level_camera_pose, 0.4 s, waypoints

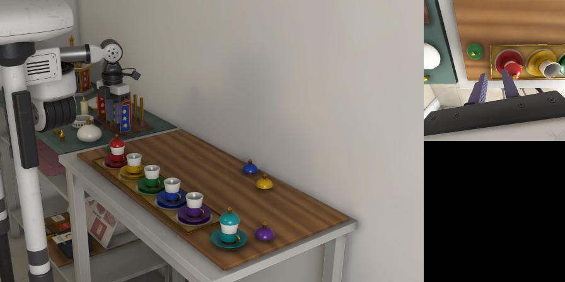R -312 644 1824, 0 100 0, 75 0 -66, 30. Base. Camera 1555, 0 37 93, 100 -1 0
R422661706500600500575500434030 B500500500

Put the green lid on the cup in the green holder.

R418672720500600500578500437030
